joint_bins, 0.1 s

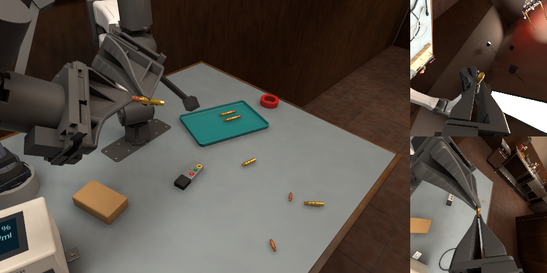R joints 49 0 91 34 71 111, 289 103 312, 26 80 -54, 67 25 70, 5. L joints 25 -63 154 -9 64 -55, 288 144 293, 61 -78 13, 34 41 85, 9. Camera 584 -111 527, -46 64 -62, 79 62 5

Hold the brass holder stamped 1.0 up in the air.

128 129 128 124 128 106 65 128 128 128 128 127 128 15
